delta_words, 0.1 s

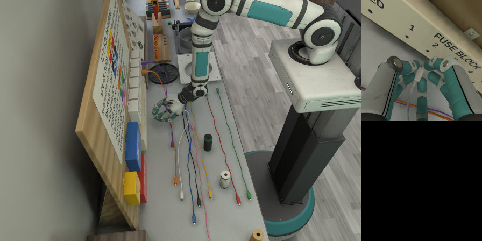R -158 949 847, -79 62 -7, 11 24 96, 22, tips 0 -19 147, 18 -6 146, 11 15 147, -11 16 147, -18 -7 147. Base. Camera 1059, -4 76 65, 100 5 0

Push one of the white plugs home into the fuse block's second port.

R left 14 up 2 near 2 close 4t500500500i500500500m500500500r497484494l507515494
